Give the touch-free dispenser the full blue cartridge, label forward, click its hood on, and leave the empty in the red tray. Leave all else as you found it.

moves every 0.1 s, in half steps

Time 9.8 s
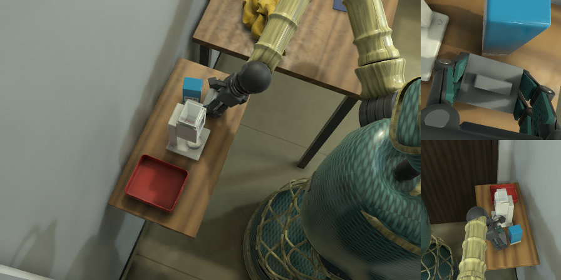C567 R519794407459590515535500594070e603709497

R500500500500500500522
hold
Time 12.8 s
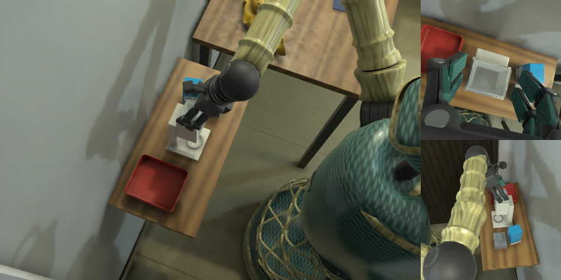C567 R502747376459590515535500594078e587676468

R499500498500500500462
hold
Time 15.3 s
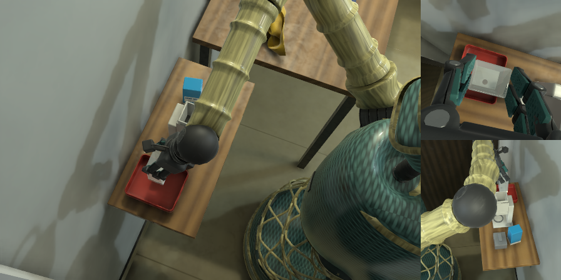C567 R480759343459590516535500594055e557673436

R495578491
R500556496
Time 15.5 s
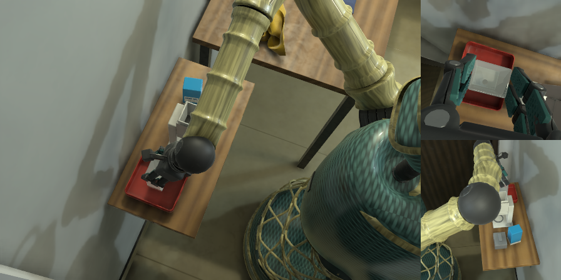C567 R479766342459590516535500594055e553676435

R500540500
R500524500
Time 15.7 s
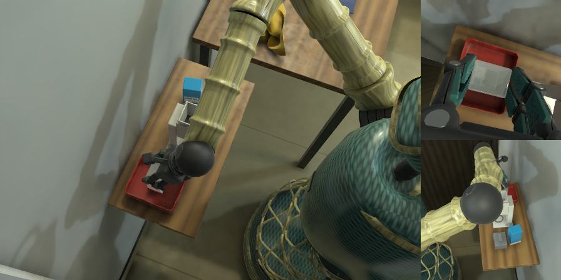C567 R479772342459590516535500594055e551677434

R500512500
hold
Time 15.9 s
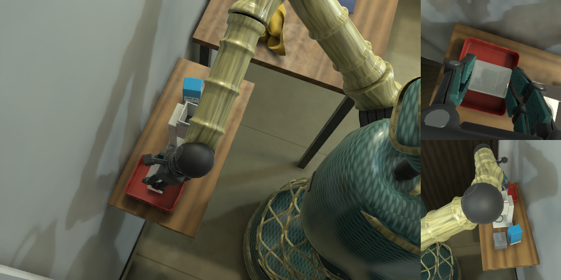C567 R479773342459590516535500594055e551677434

hold
R500502500
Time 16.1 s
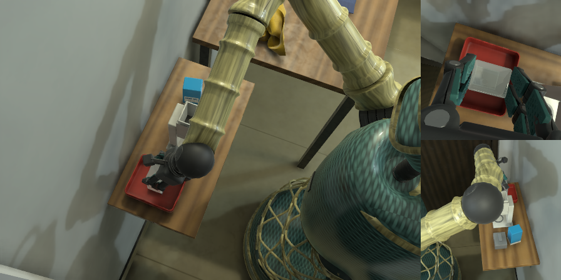C567 R479773342459590516535500594055e551677434

R501500502500500500522
hold
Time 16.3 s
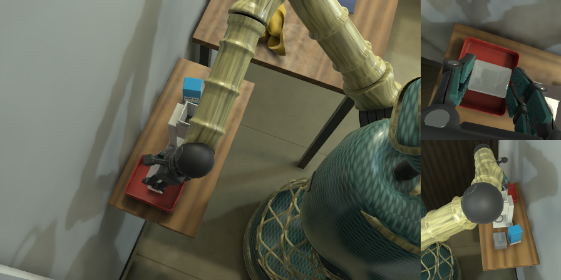C567 R479773342459590516535499594065e551677434

hold
hold
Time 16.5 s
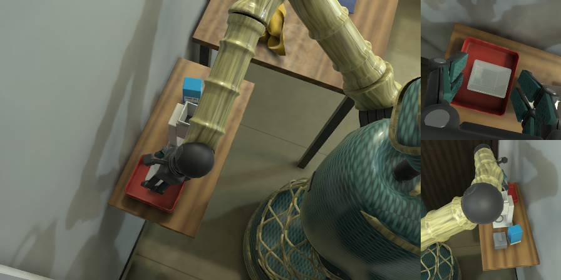C567 R479773342459590516535500594077e551677434

hold
hold
R500482500
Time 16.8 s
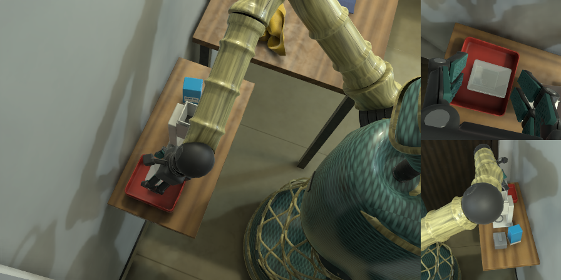C567 R479773342459590516535500594077e551677434

R501460502
R499436512
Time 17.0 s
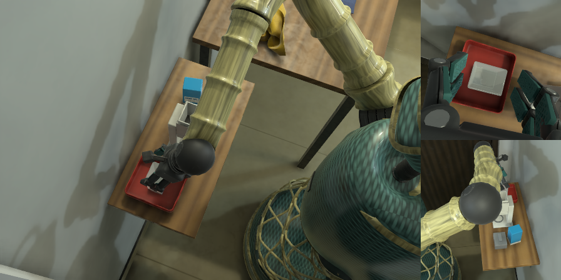C567 R479767343459590516535500594077e553676434

R496424527500498500500
R494420550500496500500e545494553
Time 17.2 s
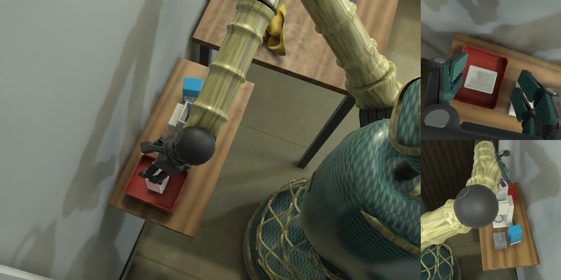C567 R479758346458590515534500594077e557674437

R498424571500494500500
R503434584500494500500
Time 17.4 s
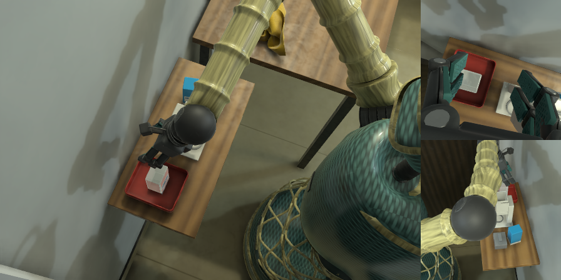C567 R479750355458590514532500595077e562674445

R510440589500494500500
R518450592500492500500
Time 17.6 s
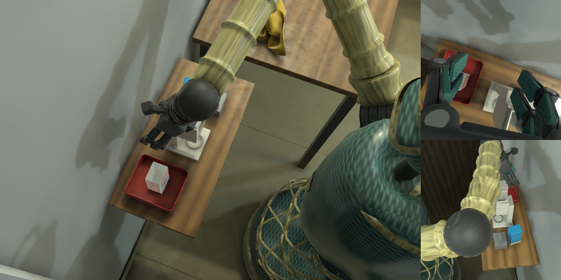C567 R479746362458590513530500595077e570674453

R525460597500492500500
R533472600502492499500
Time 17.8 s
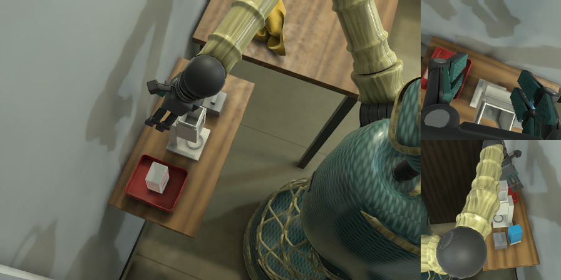C567 R483740375457590511526501597077e578676462

R539482599502492499503e575532581
R546496595502492499500e577542580
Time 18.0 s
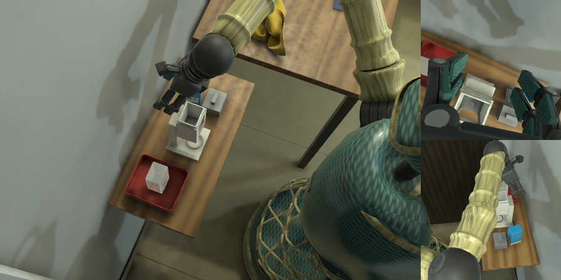C567 R486739383457590510523500597077e586680471

R550512593500492500500e579546576
R553530585500494500500e577550571
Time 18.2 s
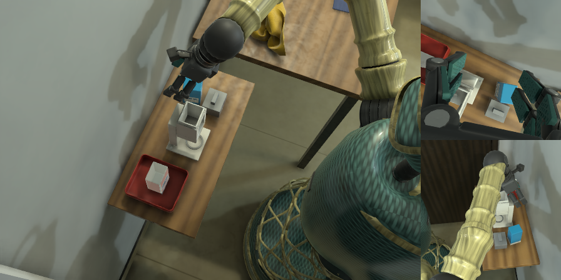C567 R493741396456589508519501598080e595685480

R553544576502494499500e571554565
R548564563502492499500
